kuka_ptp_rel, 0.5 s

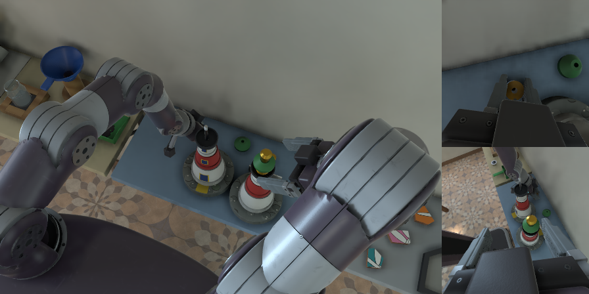R joints 24 20 16 118 -122 -57 30, 387 -163 364, 13 72 -69, 98 -18 -1, 92. L joints -7 78 18 72 -26 -20 11, 569 94 29, 48 -21 -85, -38 -92 1, 30. Torso joints 870. Base. Camera 34 -185 1098, 42 17 -89, 39 -92 0

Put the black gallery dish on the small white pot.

R: PTP_REL {A1 0.03, A2 -0.05, A3 0.02, A4 0.06, A5 0.01, A6 0.01, A7 -0.07}
L: PTP_REL {A1 -0.01, A2 -9.16, A3 1.29, A4 7.46, A5 -0.46, A6 0.36, A7 0.50}
L: GRIP(17.8)
